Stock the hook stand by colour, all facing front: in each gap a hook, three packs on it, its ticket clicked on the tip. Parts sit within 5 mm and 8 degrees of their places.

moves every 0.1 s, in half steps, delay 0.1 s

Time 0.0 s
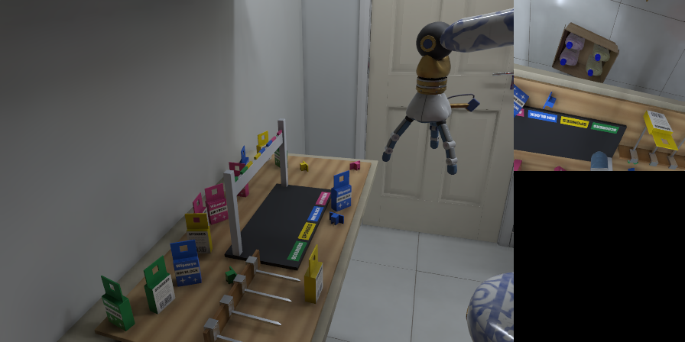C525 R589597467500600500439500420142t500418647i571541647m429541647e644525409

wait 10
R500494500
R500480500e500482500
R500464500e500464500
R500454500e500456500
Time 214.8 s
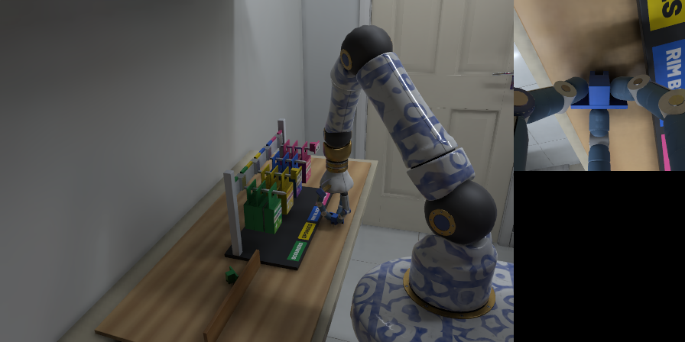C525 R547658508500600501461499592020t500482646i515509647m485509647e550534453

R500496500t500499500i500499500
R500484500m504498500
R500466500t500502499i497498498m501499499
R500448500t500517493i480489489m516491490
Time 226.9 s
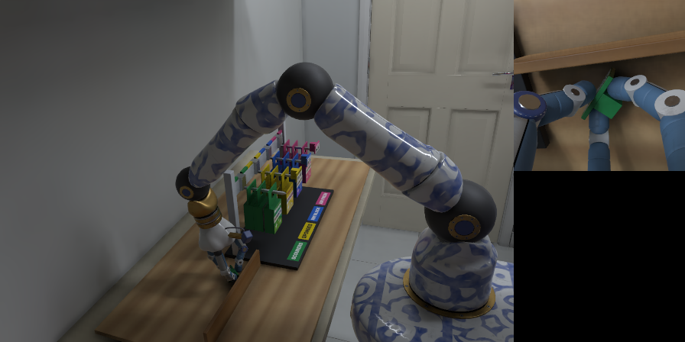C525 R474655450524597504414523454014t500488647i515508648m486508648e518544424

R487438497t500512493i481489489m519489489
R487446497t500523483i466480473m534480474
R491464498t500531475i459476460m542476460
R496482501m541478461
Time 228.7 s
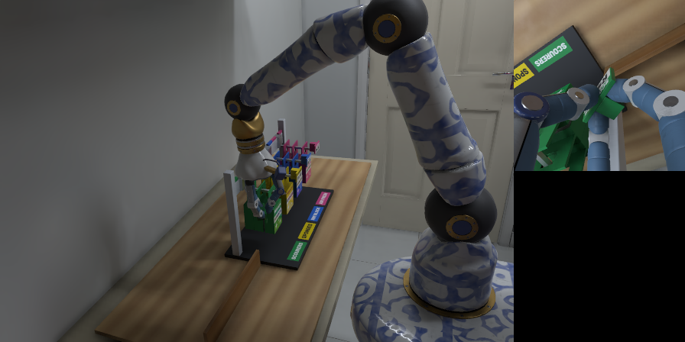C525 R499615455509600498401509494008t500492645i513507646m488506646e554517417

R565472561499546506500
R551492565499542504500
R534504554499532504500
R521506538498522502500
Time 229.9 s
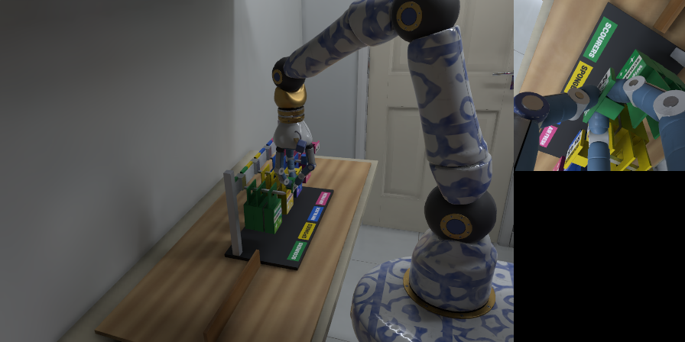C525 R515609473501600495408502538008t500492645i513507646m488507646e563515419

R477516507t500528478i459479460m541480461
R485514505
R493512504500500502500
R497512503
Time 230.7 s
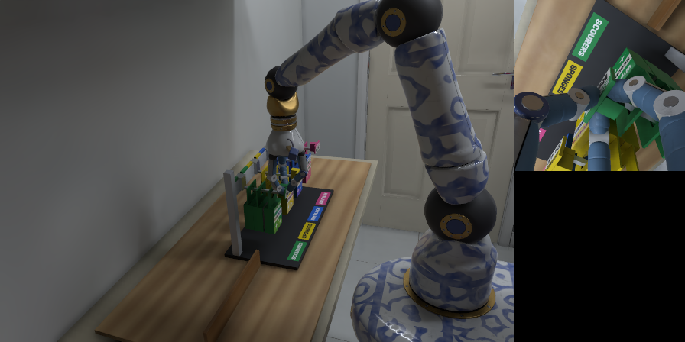C525 R511614474500600495407502536008t500493644i513507646m488507646e558516421

R500522500t500527480m542480461
R500528500
R500532500t500529478i460478462m539477462
R500532500
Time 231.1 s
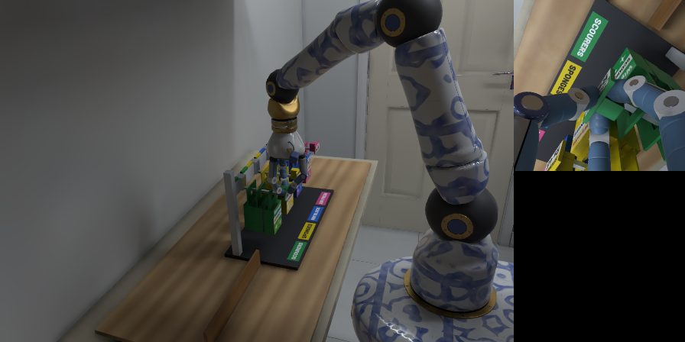C525 R511616474499600496407501536008t500493644i513507645m488507646e558517422

R500528500
R500520500
R498508500
R498498500
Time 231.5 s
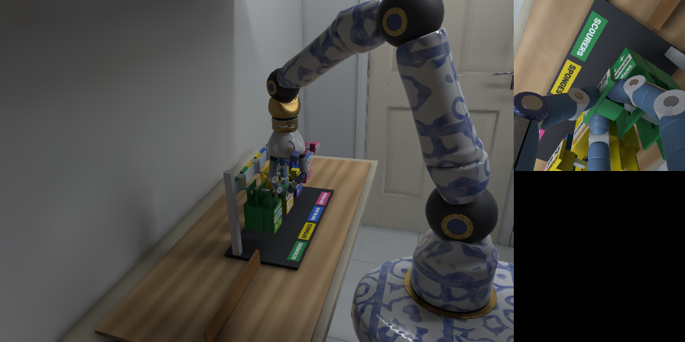C525 R511615474499600496407501536008t500492644i513506645m488507645e558516421

R500490500
R500488500
hold
hold
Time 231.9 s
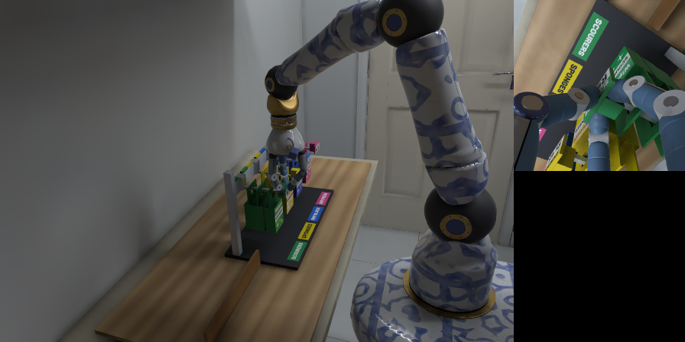C525 R511614474500600495407502536008t500493644i513506646m488506646e559516421

hold
hold
R500506500
R500510500t500523484i468482473m533482473
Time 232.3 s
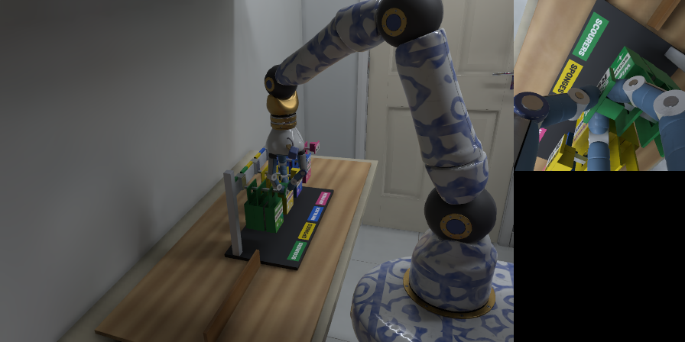C525 R511614474500600495407502536008t500493644i513506646m488506646e559516421

R500508500t500508495i487493493m513493493
Rt500499500i500500501m500500501
Rt500499500i501501500m499500500
Rt500499500i501501500m499501500
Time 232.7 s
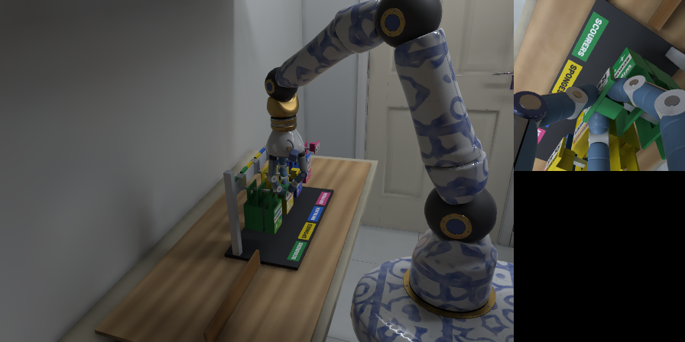C525 R511615474500600495407502536011t500490645i514507647m486507647e558517422

Rt500499499i501501499m499501499
Rt500493500i504503500m496503500
Rt500484501i511507500m489507500
Ri511507500m488507500
Rt500491501i505504500m494504500
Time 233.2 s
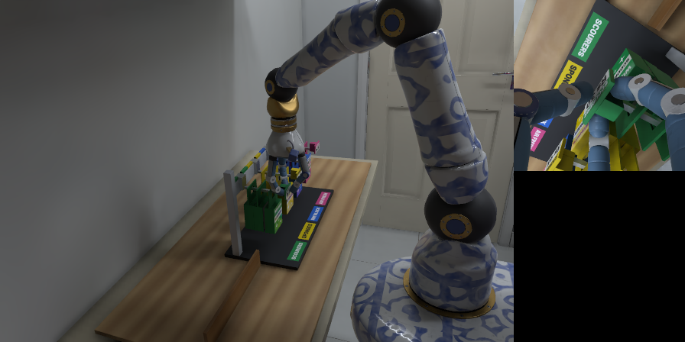C525 R511615474500600495407502536024t500483645i518510646m482510646e558517422

Ri500501500m499501500
hold
Rm502499500
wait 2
R500480500
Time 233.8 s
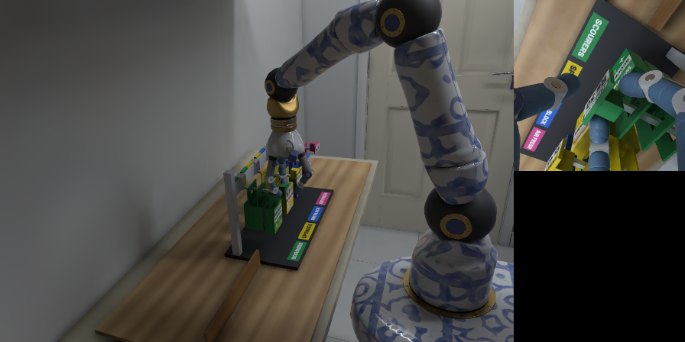C525 R511615474500600495407502536037t500474646i523514646m477513646e558517422

R500460500t500496500i503501500m497502500
R506442499t500490500i508504500m492505500
R513434495t500489500i510505500m490505500
R526444490500498500500
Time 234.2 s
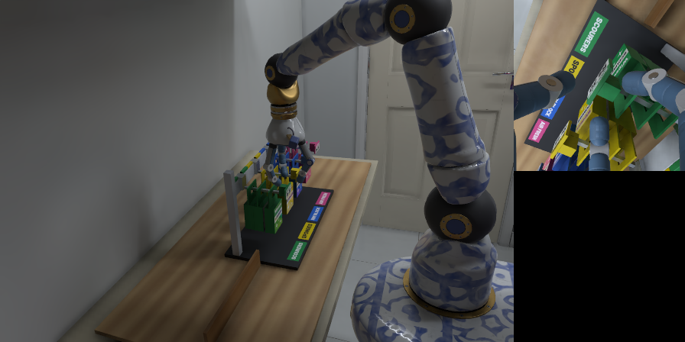C525 R512606474500600496407502536048t500467646i527516646m473516646e561515420

R546462484
R571470476502498500500
R589470468504498501500
R592474463504500501500
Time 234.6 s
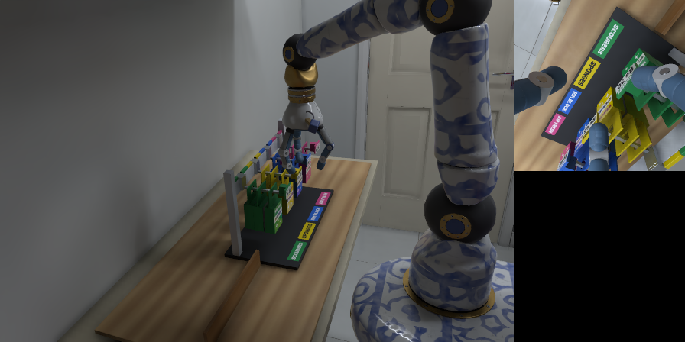C525 R524597470500600497406501535060t500462646i533519646m467518646e573513414

R584478463504502499500
R561484472
R541490483501502496500
R519496492
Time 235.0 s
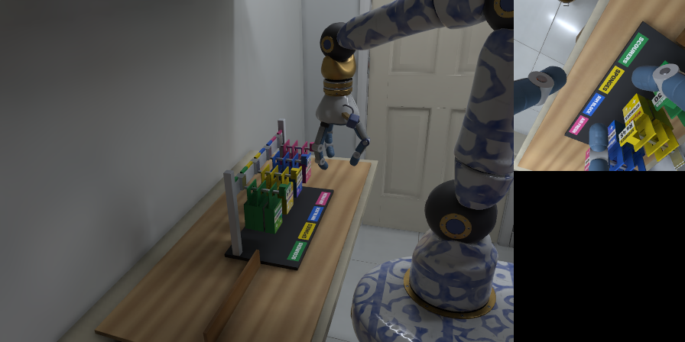C525 R540593463499600500407499536060t500462646i533519646m467519646e591512403

R505500497
R500500500
R500500500500500500500
hold
hold
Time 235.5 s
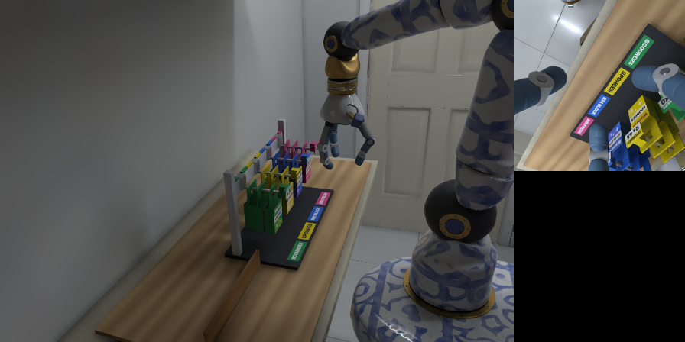C525 R541593462500600500407500536060t500462646i533519646m467519646e593513402

hold
hold
hold
hold
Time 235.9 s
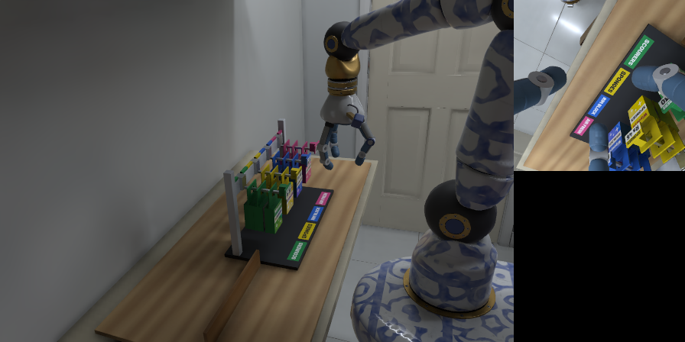C525 R541593462500600500407500536060t500462646i533519646m467519646e593513402

hold
hold
hold
hold
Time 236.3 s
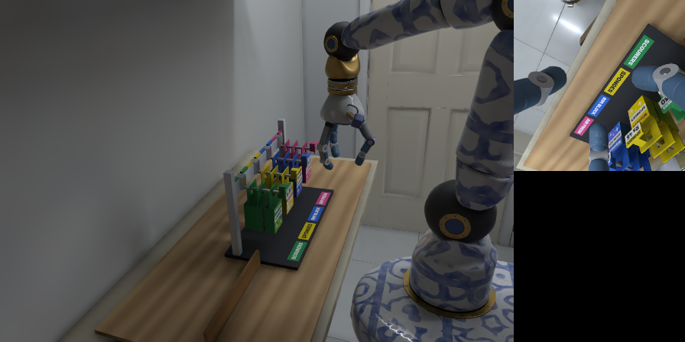C525 R541593462500600500407500536060t500462646i533519646m467519646e593513402

done
